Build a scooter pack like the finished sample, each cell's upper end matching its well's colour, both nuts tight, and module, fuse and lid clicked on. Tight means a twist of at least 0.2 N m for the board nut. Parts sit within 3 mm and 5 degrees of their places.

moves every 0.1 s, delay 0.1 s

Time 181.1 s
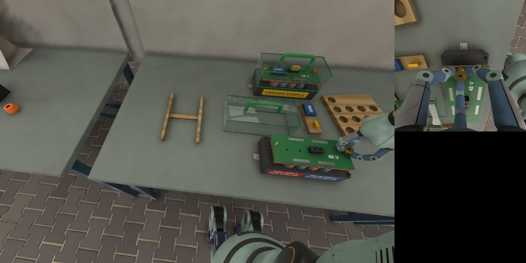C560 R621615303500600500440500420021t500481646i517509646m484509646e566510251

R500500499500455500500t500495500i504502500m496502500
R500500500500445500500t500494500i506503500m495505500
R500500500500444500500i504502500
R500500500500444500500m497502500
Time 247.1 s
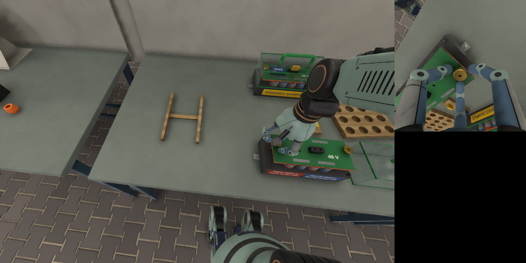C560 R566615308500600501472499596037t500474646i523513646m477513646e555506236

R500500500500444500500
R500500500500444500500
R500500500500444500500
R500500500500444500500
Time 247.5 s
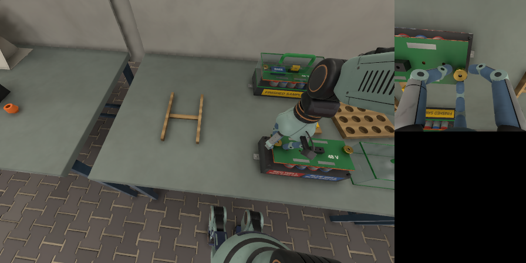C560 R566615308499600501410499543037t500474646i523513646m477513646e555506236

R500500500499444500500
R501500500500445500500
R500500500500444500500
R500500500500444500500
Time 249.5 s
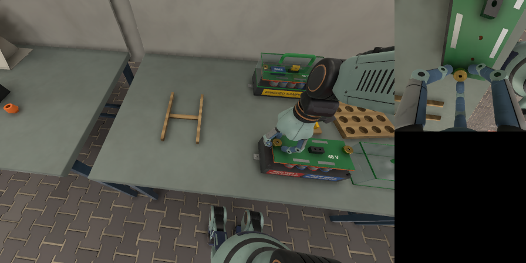C560 R566615308500600500464500407033t500476646i521513646m479512647e555506236

R500500500500501500500t500504500i496497500m504497500
R500500500500501500500t500504500i496497500m504497500
R500500500500501500500t500504500i496497500m504498500
R500500500500501500500t500499500i496498500m500500499
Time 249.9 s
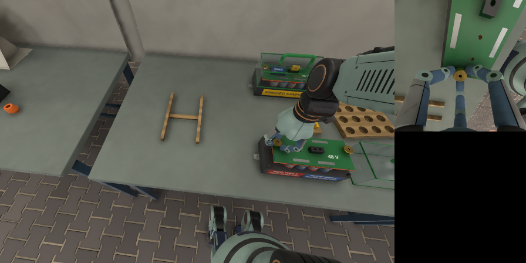C560 R566615308500600500463500407024t500480646i517510647m482510647e555506236

R500500500500505500500t500508496i489494494m512493493
R500500500500526500500t500517491i479488486m523487486
R500500500500547500500t500518491i479488486m523487486
R501499500500557500500t500518491i477488485m523487486
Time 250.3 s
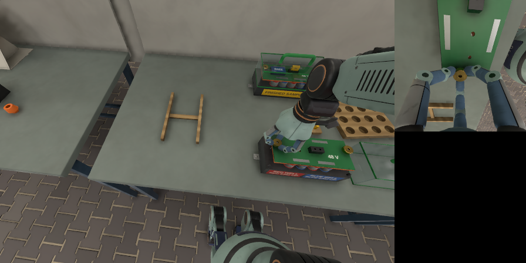C560 R566616308500600500439499421020t500482645i516508646m484509646e555506236

R501499500500558500500t500520490i475487483m525486484
R500499500500559499500t500522488i472485480m528484481
R500499500500560499500t500522487i471484478m529483479
R500499500500559500500
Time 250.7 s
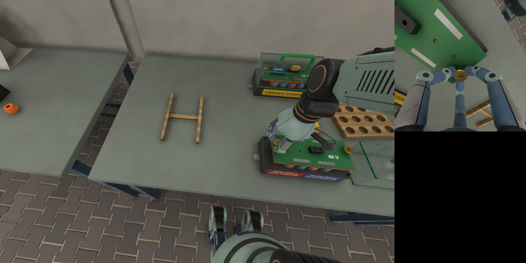C560 R566616308500600500400500496019t500482645i515509646m485508646e555506236

R500499500500560500500
R500499500500559500500
R500499500500559500500
R500499500500559500500
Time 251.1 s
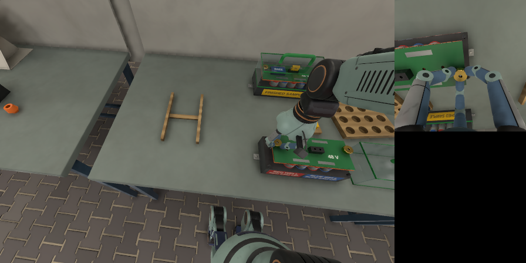C560 R566616308500600500434500575019t500482645i515509646m485508646e555506236

R500499500500559499500
R500499500500559499500
R500499500501558500500m529485480
R500499500501548500500
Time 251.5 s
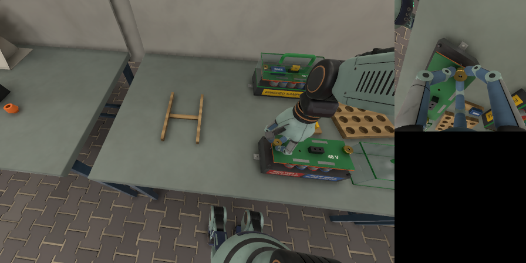C560 R566616308500600500516500599019t500482645i515508646m485508646e555506236

R500499500500536500500
R500499501500531500500t500520489i473485481m526486483
R500499501500531500500t500515492i478489486m520489488
R500499500500530500500t500517492i477488485m521488487
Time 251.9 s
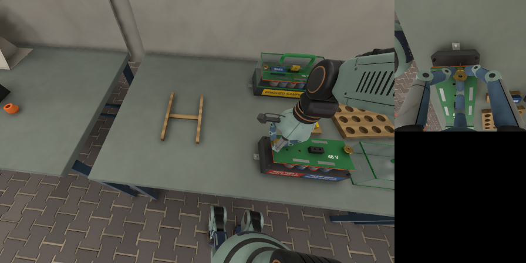C560 R566616308500600500566500575019t500482645i516508646m485509646e555506236

R500499501500530500500t500519490i474487482m524486484
R500499501500531500500i475488484m522487486
R500499501500531500500t500517491i476489485m521488487
R500499501500530500500t500520489i473487482m524486484
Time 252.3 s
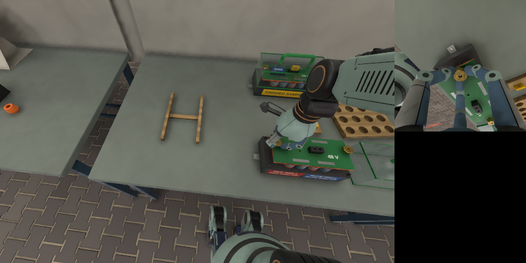C560 R566616308500600500593500538019t500482646i516508646m485509646e555506237

R500499501500530499500t500522488i471486480m526484482
R500499501500531499500t500523487i469485478m527483480
R500499501501531500500i469486478
R501499501501531500500
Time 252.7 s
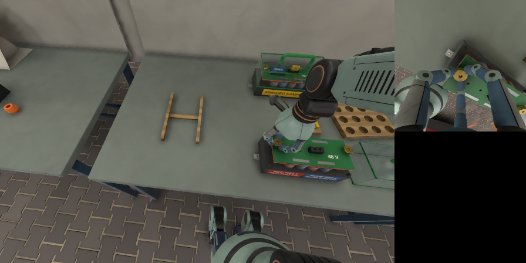C560 R566616308500600499600500493019t500482645i517506646m486510646e555506237

R501499501500530500500i468489478m525479480
R500499500500530500500t500517491i474495485m518480486
R500499500500531500500t500517491i473498485m517478486
R500499499500531500500t500520489i469497482m519475482
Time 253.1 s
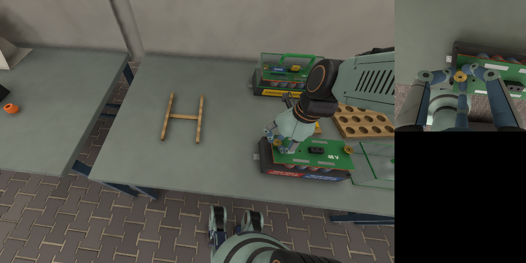C560 R566616308500600500586500450019t500483645i517502645m488514645e555506237

R500499499500530499500t501522487i467496479m522473479
R500499499500530499500i466496479m521472480
R500499500500530500500t501522488i466497479
R500499499500523500500t501522488i465498479m520471480
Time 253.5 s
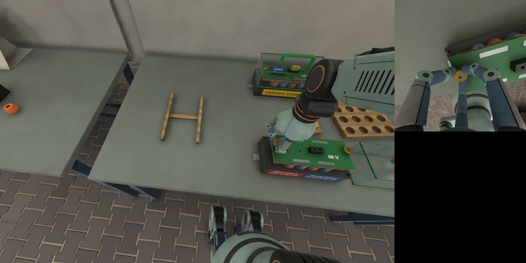C560 R566616308500600499556499417018t500483645i516502645m488514645e555506237

R500499499500515500500t501522488i465499479m520469479
R500499499500511500500
R500500500500498500500t501522488i465501479m519468479
hold
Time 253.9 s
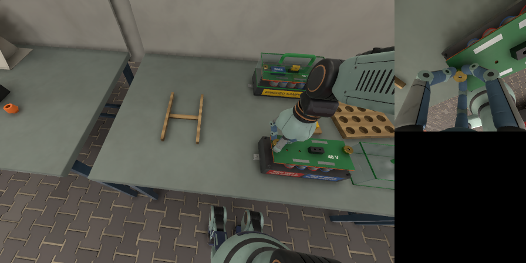C560 R566616308500600499538500408018t500483645i516502645m488514645e555506237

Rt501522487i465502479m519467478
Rt501522488m519467478
Rt501522488i465502480m519466478
Rt501516492i473498485m518476484
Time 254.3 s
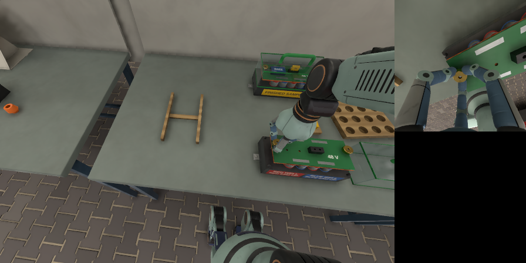C560 R566616309500600499544499410018t500483645i515503645m487513646e555506237

R499499499t500505498i493500497m505493497
Rt500499500i501501500m499501500
Rt500497500i502502500m497501500
R500497500t500495500i504504500m494502500
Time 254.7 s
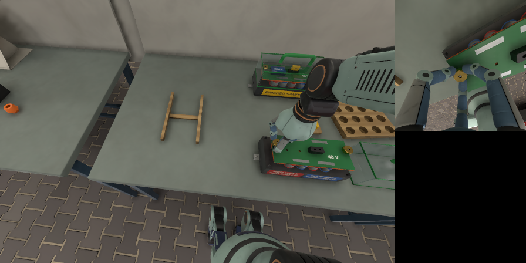C560 R566616308500600499543500410022t500481646i518503645m486515646e555506237

R500488500t500491500i506508500m491501500
R502480499500496500500t500494501i506509501m492500501
R507478499500481500500i503506501m495499501
R514481499500466500500t500499501
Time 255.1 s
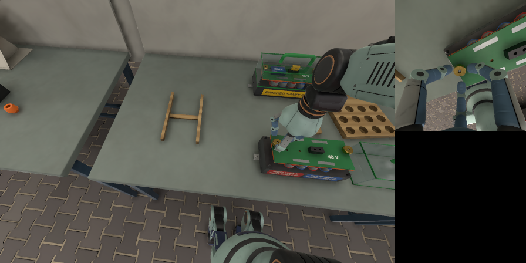C560 R567610308500600500549500413037t500473646i524511646m478515646e554505234

R520489498500456500500m499499500
R524497497500452500500i500501500
R525500497500451500500
R525500497500451500500
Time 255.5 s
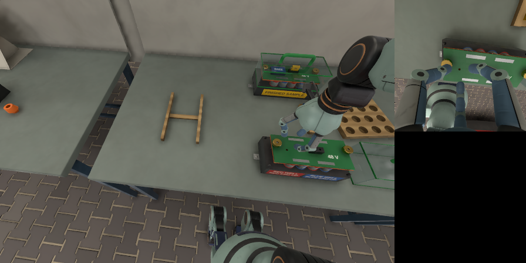C560 R576606307500600500592500461039t500473647i524513646m476514647e553505232

R525500497500450500500
R525500497500450499500
R524500497500450499500
R524500497499450500500
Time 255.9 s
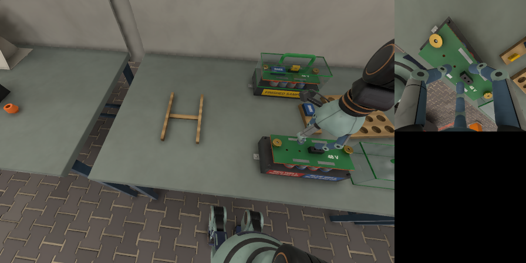C560 R587606306500600501594500534039t500473647i524513646m476514647e553505235

R524500497499450500500
R525500497500451500500
R525500497500451500500
R524500497500450500500
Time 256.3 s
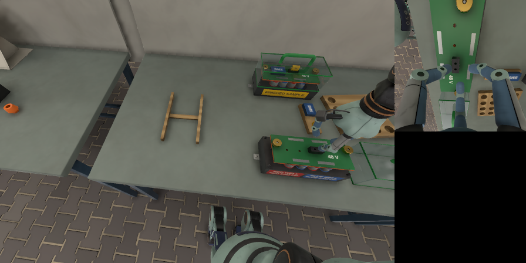C560 R598606305499600500546500589039t500473647i524513646m476514647e554506239

R524500497500450500500
R525500497500450499500
R524500497500451499500
R524500497500451500500
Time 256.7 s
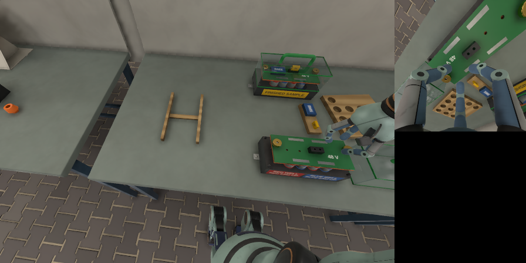C560 R608606304500600500473500596039t500473647i524513646m476514647e557507243

R525501497499450500500
R524503498500453499500
R518508498500465499500
R512512498500478500500
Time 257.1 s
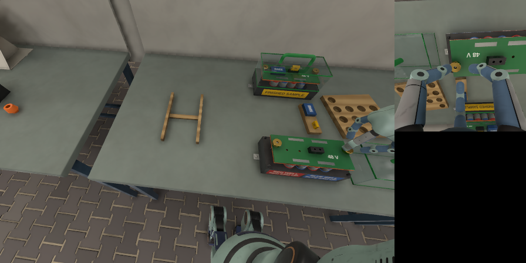C560 R619607303500600500417500557039t500473647i524513646m476514647e561508247

R506508499500490500500
hold
R499500500
hold
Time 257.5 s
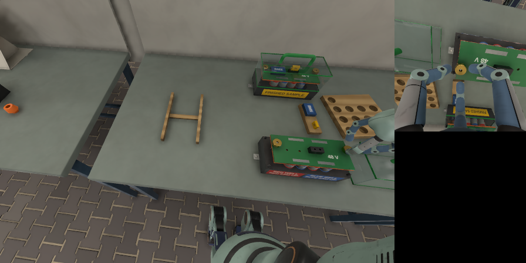C560 R621609302500600500411500545039t500473647i524514646m476514647e564509249

R500501500
R500506500
R500512500
R499514500
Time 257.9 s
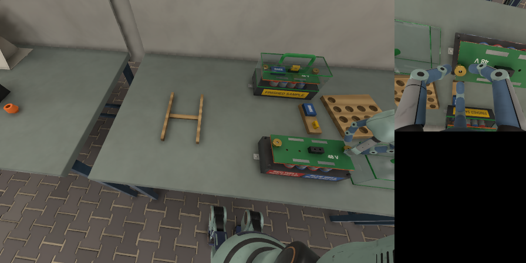C560 R621611302500600500411500545039t500473647i524514646m476514647e564509250

R499512500
R500507500
hold
hold
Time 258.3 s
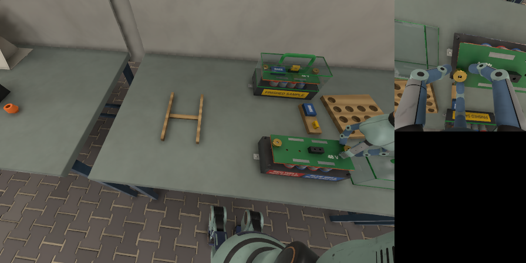C560 R621615302500600500411500545039t500473647i524514646m476514647e566510251

Rt500502500m501499500
Rt500505500i496498500m505497500
Rt500505500
R500500500500501500500t500505500m505497500
Rt500505500i496498500m505497500
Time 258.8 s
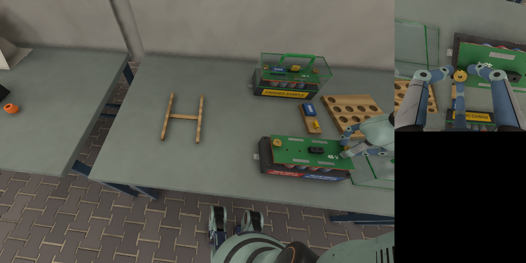C560 R621615302500600500411500545030t500478647i521512646m480511647e566510251

R500500500500501500500t500505500i496498500m505497500
R500500500500501500500t500505500m500500499
R500500500500502500500t500500499i496498500m500500499
R499500500500505500500i496498500
